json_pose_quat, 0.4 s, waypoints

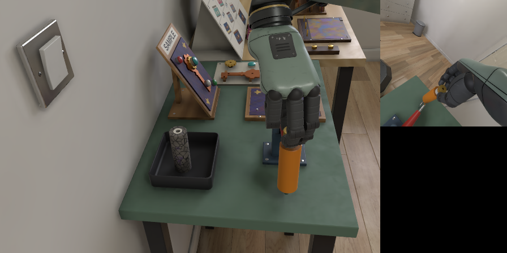R 604 55 167, 0 1 -100, -18 98 1, 17, tips 19 38 148, 31 75 150, 8 73 150, -13 48 76. Base. Camera 688 538 530, 13 -80 -58, -99 -9 -10
{"arm": {"position": [0.604, 0.055, 0.167], "rotation": [0.001, -0.091, 0.996, 0.003], "gripper": 0.017, "thumb": [0.019, 0.038, 0.148], "index": [0.031, 0.075, 0.150], "middle": [0.008, 0.073, 0.150], "ring": [-0.013, 0.048, 0.076]}, "base": [0.000, 0.000, 0.000]}

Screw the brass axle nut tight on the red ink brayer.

{"arm": {"position": [0.603, 0.055, 0.168], "rotation": [0.000, 0.067, 0.998, 0.003], "gripper": 0.002, "thumb": [0.021, 0.051, 0.145], "index": [0.029, 0.066, 0.148], "middle": [0.008, 0.067, 0.148], "ring": [-0.013, 0.050, 0.071]}}
